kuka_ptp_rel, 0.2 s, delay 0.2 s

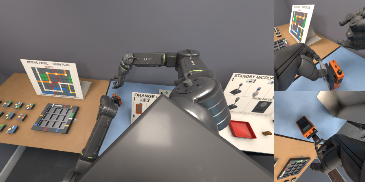R joints 43 63 -60 98 -70 59 -4, 486 -209 226, 58 70 -41, -73 22 -65, 20, tips 13 17 104, 13 62 106, 6 37 62, -8 34 56, -18 33 50. L joints 20 -1 -62 93 -18 -69 98, 447 -153 156, 18 -54 -83, -94 -33 1, 11, tips 14 -24 104, 14 -56 105, 5 -38 53, -9 -36 47, -18 -35 43. Torso joints 881. Base. Head -45 57. Camera 102 -52 738, 38 -39 -84, -71 -70 0

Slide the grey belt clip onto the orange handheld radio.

R: PTP_REL {A1 -0.06, A2 -0.01, A3 -0.03, A4 0.01, A5 -0.04, A6 -0.08, A7 -0.03}
L: PTP_REL {A1 1.09, A2 0.65, A3 -1.56, A4 -0.98, A5 0.56, A6 0.58, A7 1.97}
L: GRIP(0.0)
